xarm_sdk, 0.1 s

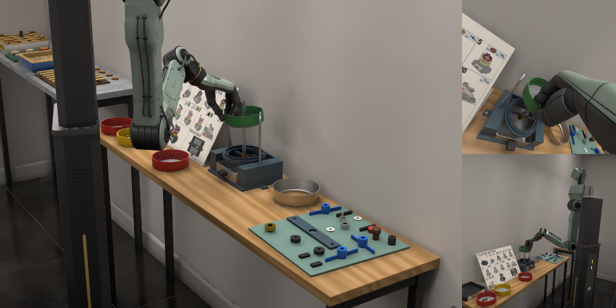R 356 334 222, 19 2 -98, 97 15 19, 0, tips 16 45 148, 31 64 151, 6 62 148, -16 67 145. Base. Camera -81 -2009 966, 18 92 -35, 98 -19 0
arm.set_servo_cartesian([355.8, 334.2, 222.5, 169.1, 0.7, 98.9])
arm.set_gripper_position(0)
arm.move_thumb(16.3, 45.4, 148.5)
arm.move_index(30.9, 64.1, 150.6)
arm.move_middle(5.9, 61.7, 148.3)
arm.move_ring(-16.5, 67.3, 145.2)
base.move(0.0, 0.0, 0.0)

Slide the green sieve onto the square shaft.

arm.set_servo_cartesian([355.8, 334.3, 190.4, 169.1, 0.6, 98.9])
arm.move_thumb(20.3, 78.4, 133.5)
arm.move_index(25.8, 47.1, 142.6)
arm.move_middle(6.0, 58.3, 146.5)
arm.move_ring(-15.9, 59.5, 142.1)
base.move(0.2, 0.0, 0.0)
